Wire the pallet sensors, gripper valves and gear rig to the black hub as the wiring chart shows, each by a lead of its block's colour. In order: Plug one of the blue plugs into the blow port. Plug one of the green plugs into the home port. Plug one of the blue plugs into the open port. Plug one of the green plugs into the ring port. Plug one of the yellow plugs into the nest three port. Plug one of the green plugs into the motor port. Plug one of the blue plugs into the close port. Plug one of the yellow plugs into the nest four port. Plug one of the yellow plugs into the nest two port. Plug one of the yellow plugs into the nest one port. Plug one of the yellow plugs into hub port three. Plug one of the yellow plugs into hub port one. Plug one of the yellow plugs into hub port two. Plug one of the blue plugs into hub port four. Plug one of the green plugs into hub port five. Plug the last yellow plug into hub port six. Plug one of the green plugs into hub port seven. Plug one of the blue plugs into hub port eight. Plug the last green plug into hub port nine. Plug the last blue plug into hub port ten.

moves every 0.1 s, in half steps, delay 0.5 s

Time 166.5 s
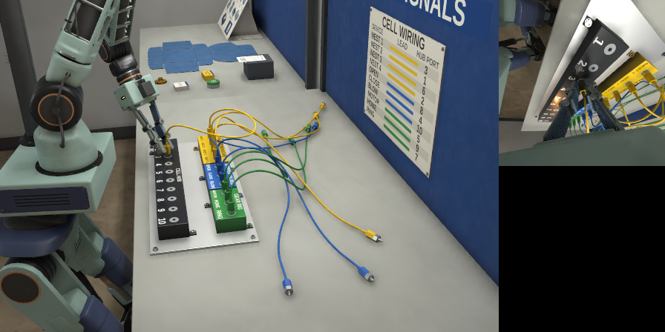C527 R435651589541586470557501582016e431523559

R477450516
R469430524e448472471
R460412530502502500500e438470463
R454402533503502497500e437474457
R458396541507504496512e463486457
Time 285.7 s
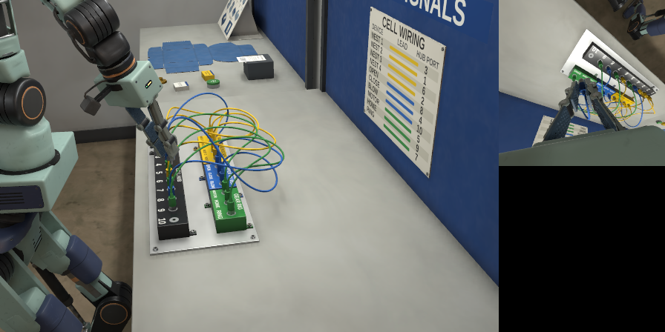C527 R447616502530589535417506555015e367512528

R523536503
R515516501
R506504501
R502500500500500498500
hold
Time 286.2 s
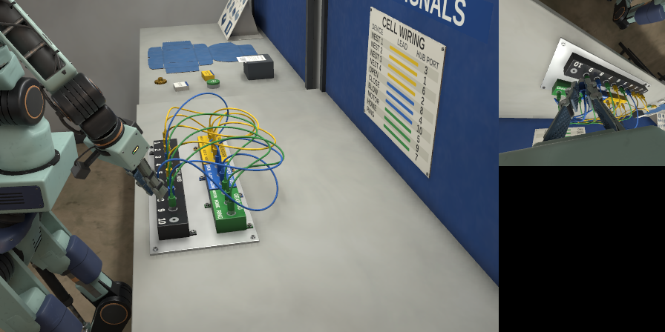C527 R446640504529586543418499557015e367522499

hold
hold
hold
R506506499
R512512499
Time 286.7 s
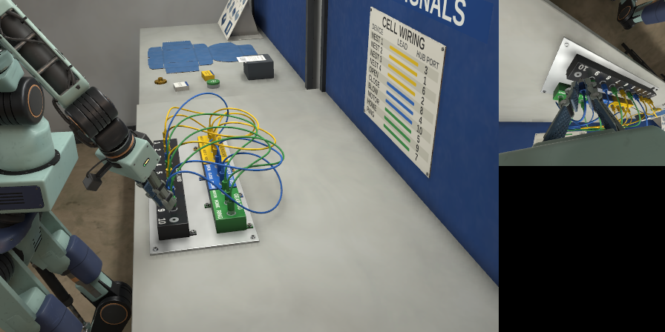C527 R449644504529586542418500557015e368523497

R510514500502500501500
R506514501
R502512500
R500510500
R500514500
R500518500
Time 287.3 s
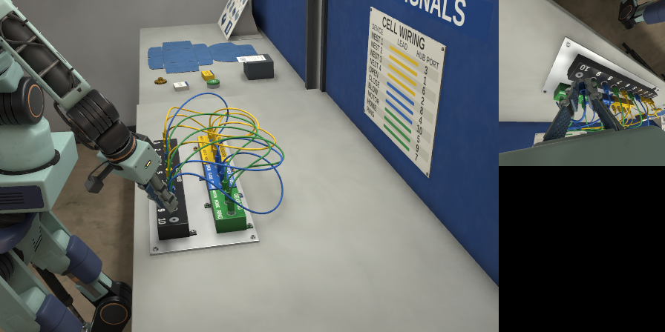C527 R450645504529586542418500557015e370525494

R500522500
R500524500
R500522500
R500512500
R500504500
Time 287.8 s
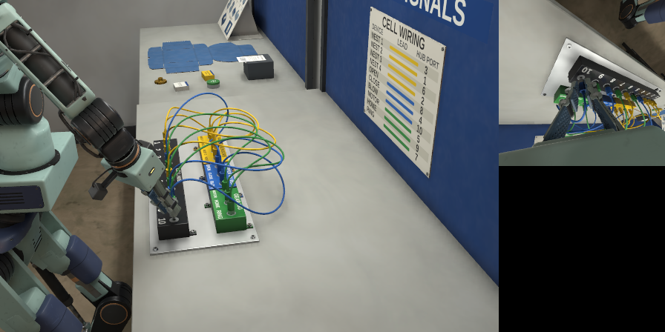C527 R451649504529585543418499557015e371527491

R500498500
R500496498
hold
R500496498
hold
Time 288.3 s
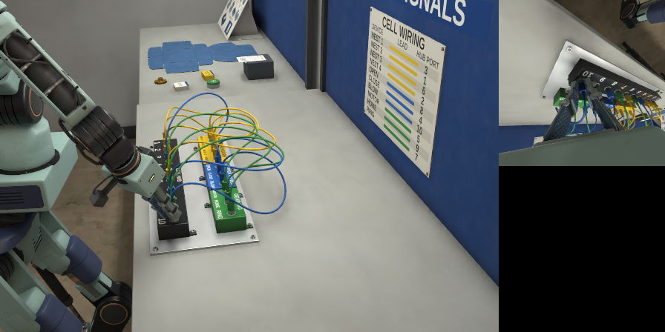C527 R451651504529585544418499557015e371528490

hold
R500496498500500500511
hold
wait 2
R497492497
R491478490
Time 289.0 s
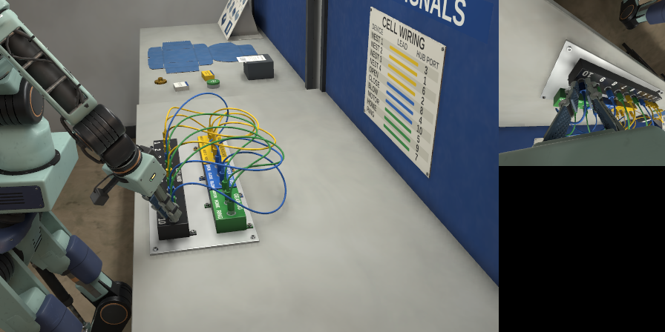C527 R451651504529586543418499557015e371528490

R485460479
R481444472
R477428464
R472416457
R468410452
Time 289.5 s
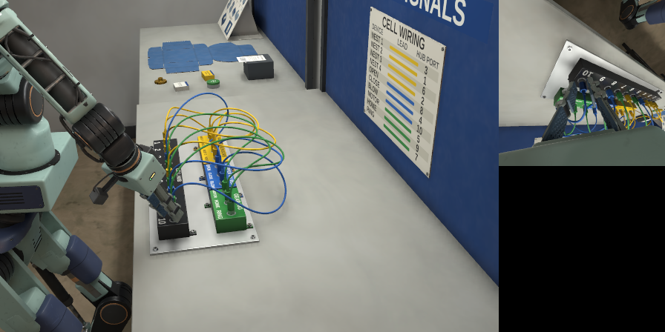C527 R450649504529586543418499557027e370527492

R468408452e479482542
R468406452502500500540
R468404450502500500540
R469408454502498501540
R471414455502498501537
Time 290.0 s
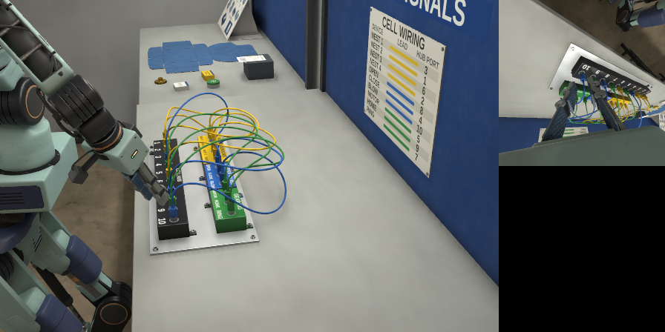C527 R443628493529586542418500557027e363519506

R474426461
R479442470
R485460479
R493482489
R499496496
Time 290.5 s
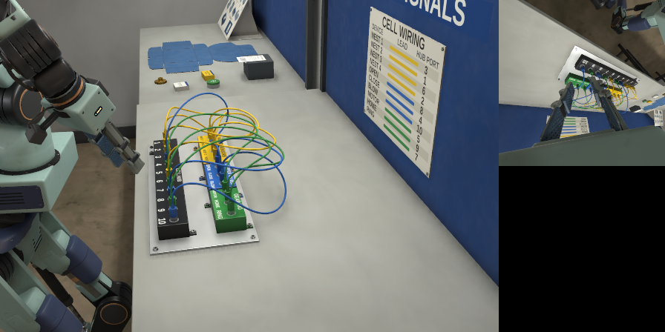C527 R435603480529586543418500557059e361516515

hold
hold
hold
hold
hold
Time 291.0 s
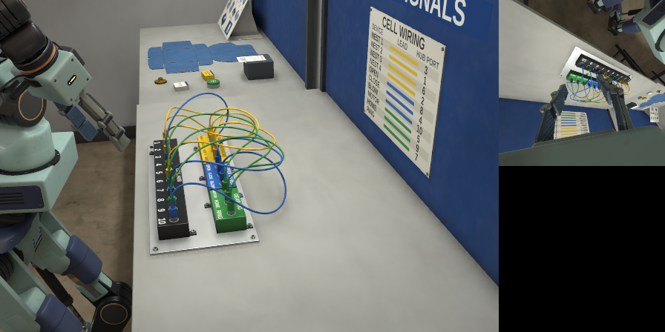C527 R432594476529585543418499557070e360516514

hold
hold
hold
hold
hold
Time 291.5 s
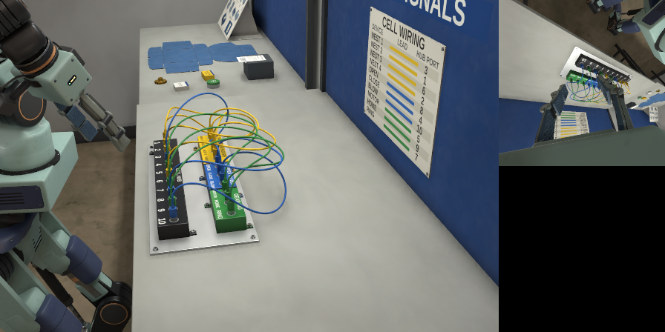C527 R432594476529585543418499557070e360516514

hold
hold
hold
hold
hold
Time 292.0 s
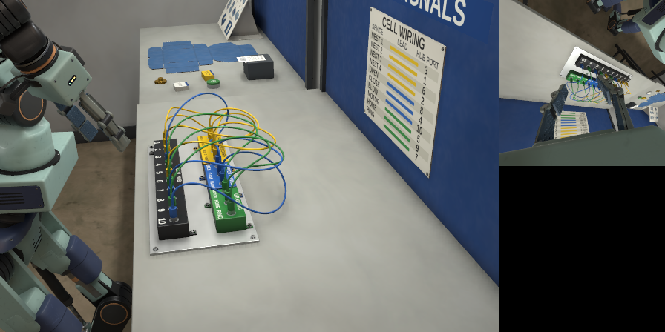C527 R432594476529585543418499557070e360516514

done
